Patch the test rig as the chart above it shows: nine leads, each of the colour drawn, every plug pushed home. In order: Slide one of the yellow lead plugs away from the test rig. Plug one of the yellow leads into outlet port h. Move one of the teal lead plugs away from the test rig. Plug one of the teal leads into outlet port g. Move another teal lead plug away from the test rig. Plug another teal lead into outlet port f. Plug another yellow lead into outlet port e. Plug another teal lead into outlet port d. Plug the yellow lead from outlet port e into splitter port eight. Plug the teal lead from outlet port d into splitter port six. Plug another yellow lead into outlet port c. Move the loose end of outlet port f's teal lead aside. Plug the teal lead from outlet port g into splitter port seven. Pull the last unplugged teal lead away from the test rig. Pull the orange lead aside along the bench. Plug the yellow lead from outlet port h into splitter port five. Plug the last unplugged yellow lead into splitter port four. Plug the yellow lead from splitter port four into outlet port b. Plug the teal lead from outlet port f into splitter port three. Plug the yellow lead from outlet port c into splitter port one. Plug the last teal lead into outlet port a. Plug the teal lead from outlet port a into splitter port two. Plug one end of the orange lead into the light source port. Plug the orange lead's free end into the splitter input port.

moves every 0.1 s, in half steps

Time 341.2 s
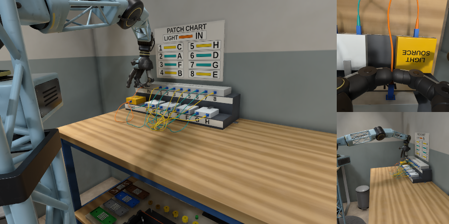C517 R462551561488599495423494563000t500488658i530596676m500507661r470595676e461462451

R510500511
R513500514
R515498516502496500500
R517500516502494500500
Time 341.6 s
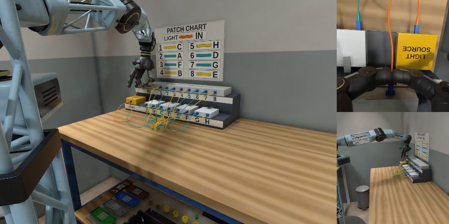C517 R463551563488599495422493562000t500488658i530596676m500507661r470595676e459466453

hold
R510498511
R510498511500500498500
hold
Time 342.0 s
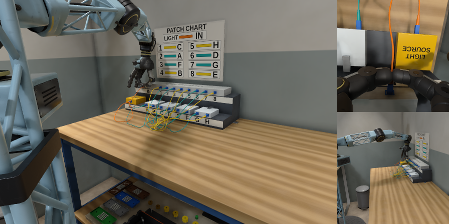C517 R463551563488599495421494562000t500488658i530596676m500507661r470595676e458467453

hold
R509500504t500511493i500499500m500482488
R506500501t500502499i500499500m500497498
R504498499t500499500i500501500m500501500
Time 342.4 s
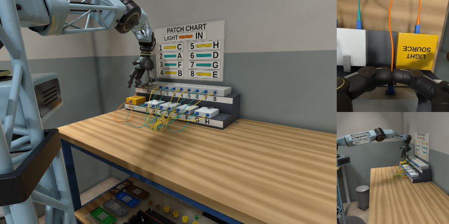C517 R463551563489599495422494562000t500487659i530594676m500508661r470595676e458466453

R502496499i500501500m500501500
R497480495
R492458492t500499500i500503498m500501500r500504498
R481430479502500499500t500496499i500511494m500505499r500511494
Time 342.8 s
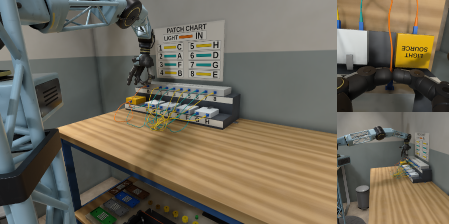C517 R462545562489599495421494561000t500486658i530597675m500509661r470597675e459462452

R468420461503500495500t500493499i500517490m500508499r500517490e533394459
R459428449504498491500t500490499i500516490m500510499r500519488
R450448442504498491500t500489501i500515490m500511500r500517488
R444462435502500490500t500488501i500511492m500511500r500512491
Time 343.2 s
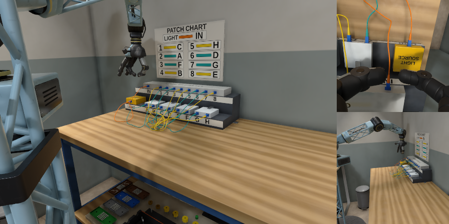C517 R454533552496600499421497561021t500476658i530617663m500520660r470618662e465439442

R443464422502500490500t500488502i500509493m500512500r500508494
R440466411502500492500t500488501i500506495m500512500
R443472406t500488506m500512504r500502498e505412437
R445478404t500487511m500512509e507424440
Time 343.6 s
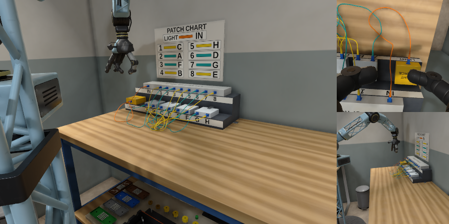C517 R442527534501600501421500561048t500463661i530624658m500535662r470623658e464418430

R448482403t500487515m500508511r500501499e502430441
R446482402t500488513m500511514r500504496e494432441
R446482402t500489508m500511510e492436442
R449482405t500489503m500512506e489438444
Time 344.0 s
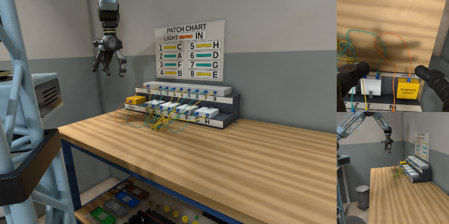C517 R431523513501600501421500561079t500447676i530624657m500549678r470622659e463403417

R454482410t500489500m500511501e486444447
R459486426t500489499m500511500r500503498e486456455
R470490445t500489499m500511500e489470468
R483494469t500489499m500512500e494484482
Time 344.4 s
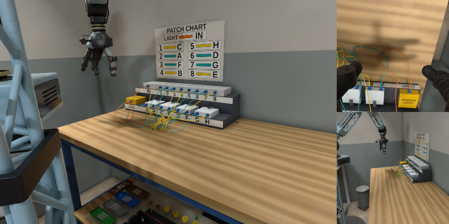C517 R424521499501600501421500561105t500434676i530624657m500562678r470624658e460393408

R493496488t500488500m500512500e500494494
Rt500486500m500512500e502502500
Rm500511500
Rt500489500m500511500
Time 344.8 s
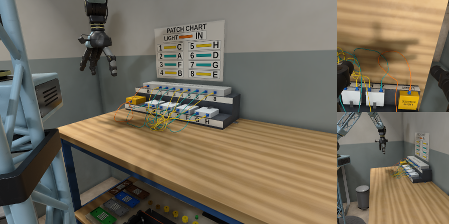C517 R423521498500600500421500561133t500420676i530624657m500577678r470625657e460392407

Rt500491501m500511500
Rt500488500m500511500
Rm500508500
hold
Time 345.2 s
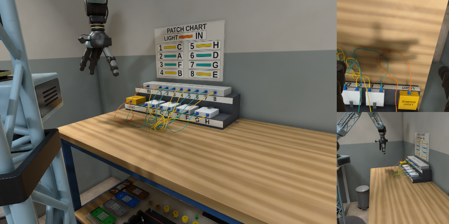C517 R423521498500600500421500561152t500408676i530624657m500590678r470625657e460392407

hold
hold
hold
hold
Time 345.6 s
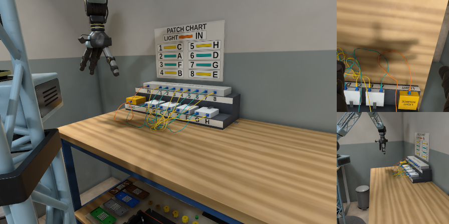C517 R423521498500600500421500561152t500407676i530624657m500591678r470625657e460392407

hold
hold
hold
hold
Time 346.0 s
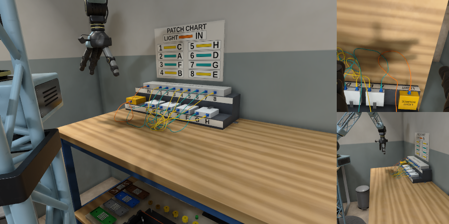C517 R423521498500600500421500561152t500407676i530624657m500591678r470625657e460392407

done
